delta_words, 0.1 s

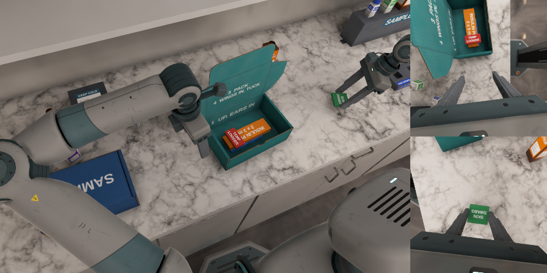R 543 826 671, -34 94 1, 2 0 100, 59. L 14 711 410, 15 98 9, 50 0 -86, 83. Base. Camera 872, 5 86 51, 100 -5 0

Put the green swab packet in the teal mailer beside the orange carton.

R left 47 up 20 near 19 ccw 5 close 3 L right 0 B500500500
